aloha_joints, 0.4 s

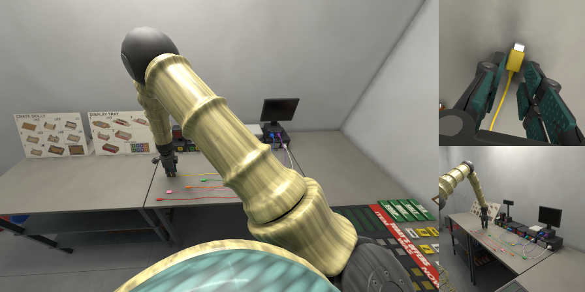R joints 122 -16 3 95 18 -25 -67, 761 -40 39, 2 4 -100, 92 -40 0, 26. Torso joints 727. Base. Head -27 42. Camera 125 -39 763, 66 -34 -67, -46 -89 0
[2.123, -0.279, 0.060, 1.656, 0.312, -0.431, -1.167, 0.23, 0.727, 0.000, 0.000, 0.000, -0.473, 0.731]

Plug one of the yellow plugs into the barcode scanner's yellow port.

[2.088, -0.278, 0.058, 1.642, 0.308, -0.409, -1.165, 0.24, 0.727, 0.000, 0.000, 0.000, -0.473, 0.732]
